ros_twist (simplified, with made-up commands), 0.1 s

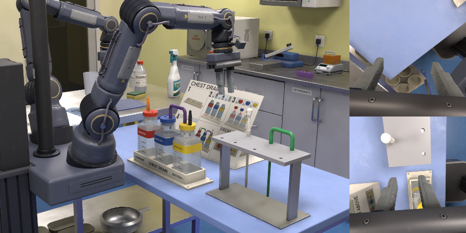R 433 -373 1196, 0 -16 -99, -100 0 0, 32. L 381 254 1142, 0 -1 -100, -72 -69 1, 74. Base. Camera -694 -1498 1534, 61 75 -26, 78 -63 1

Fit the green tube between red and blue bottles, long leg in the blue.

right_twist: {linear: {x: 0.060, y: -0.271, z: -0.009}, angular: {x: -0.23, y: 0.02, z: 0.00}}
right_gripper: {position: 0.032}
left_twist: {linear: {x: 0.000, y: 0.000, z: 0.000}, angular: {x: 0.00, y: 0.00, z: 0.00}}
left_gripper: {position: 0.074}
cmd_vel: {linear: {x: 0.000, y: 0.000}, angular: {z: 0.00}}
